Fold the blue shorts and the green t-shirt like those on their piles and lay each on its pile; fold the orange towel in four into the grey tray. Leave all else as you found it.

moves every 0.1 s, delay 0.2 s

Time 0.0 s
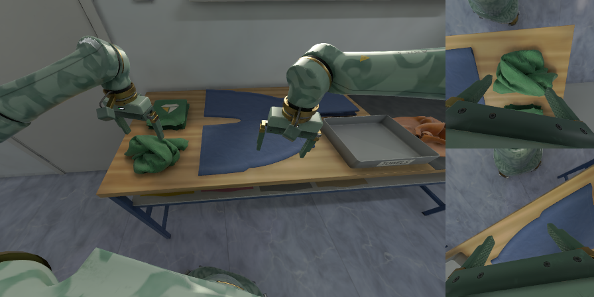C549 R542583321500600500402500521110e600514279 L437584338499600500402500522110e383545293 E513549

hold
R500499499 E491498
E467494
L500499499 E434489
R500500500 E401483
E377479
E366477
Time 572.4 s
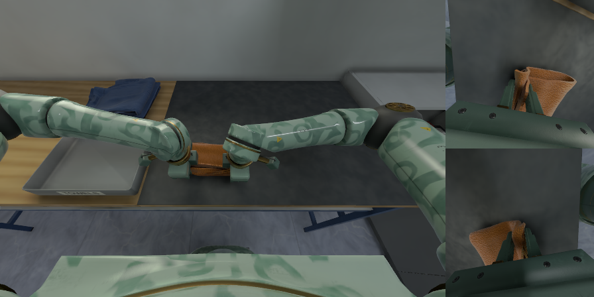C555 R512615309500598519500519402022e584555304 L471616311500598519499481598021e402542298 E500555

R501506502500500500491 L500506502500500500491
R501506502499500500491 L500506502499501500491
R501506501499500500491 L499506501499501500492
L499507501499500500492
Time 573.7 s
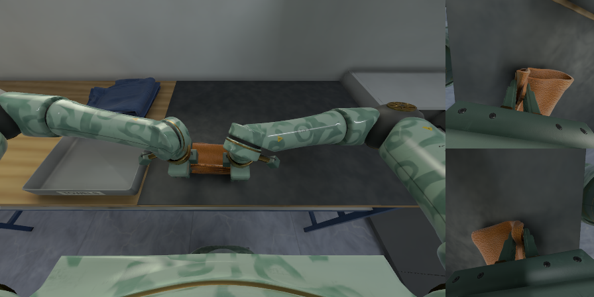C555 R512614309499598520501520402015e584554304 L471614311500598520500480598013e402541298 E500555

R501484503501500500493 L499483503502500501494
R501482504502500500494 L500482504
R500481505502500500494 L499482505501500500500
R501482506 L499483505501500500500
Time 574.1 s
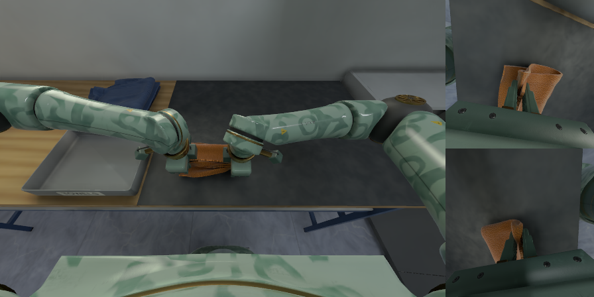C555 R512609311500598521500521402012e584550304 L471608312500598522500478598011e401537298 E500555

R501483506502500500500 L500483505502500500500
R501486504 L500486504
L500492501
R500498500
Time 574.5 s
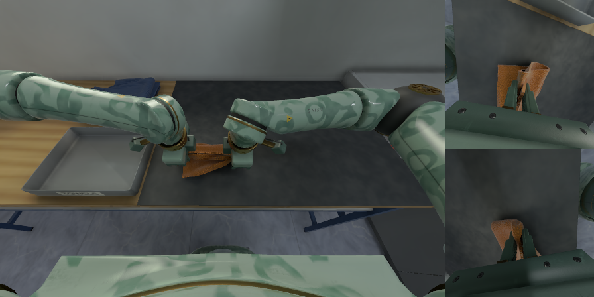C555 R512601313499597523500523403012e585545305 L471601315500597524500476597011e401532297 E500555

R500500500 L499500500
hold
R500501499 L499501499
R500506498 L500506498
R501511496 L500511496
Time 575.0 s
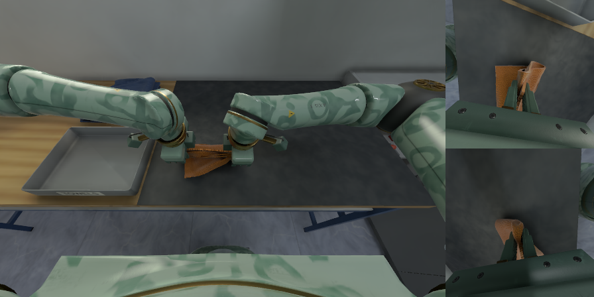C555 R512599314500597524501524403012e585544305 L471599315500597524500476597011e401530297 E500555

R501513495499500500500 L500514496
R501513495 L500514496499500500500
R500514495 L500513496
R500514495499500500500 L499513496
